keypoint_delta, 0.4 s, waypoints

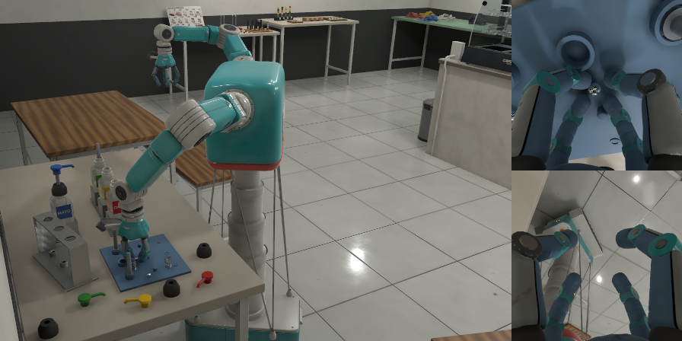R -377 528 2192, 1 100 0, 96 -1 28, 49, tips 0 -31 123, 31 0 123, 0 31 123, -31 0 123. L -324 806 1245, 0 100 -1, -83 1 55, 22, tips 0 18 123, 16 0 122, 0 -17 123, -17 0 123. Base. Camera 825, 1 39 92, 100 -2 0

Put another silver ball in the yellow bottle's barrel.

R499500499505500502496500500t500500500i500500500m500499500r501500500 L499501500507500496493500505t500496501i497500501m500504501r504500500 B500500500
